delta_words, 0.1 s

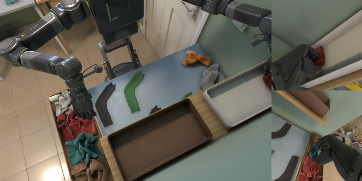R -217 725 224, 0 100 0, 28 0 -96, 30, tips 15 24 124, 21 70 125, 4 69 125, -12 70 122, -27 72 109. L 562 653 341, 13 97 -23, -46 26 85, 28, tips 15 -26 124, 21 -69 125, 4 -68 125, -12 -65 121, -28 -69 109. Base. Camera 1043, -3 92 40, 100 3 0

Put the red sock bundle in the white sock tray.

R right 0 open 1t500500500i500500500m500500500r500500500l500500500 L left 1 up 2 away 3 tipaway 0 open 3t500500500i499497498m500497500r500497500l500500500 B500500500
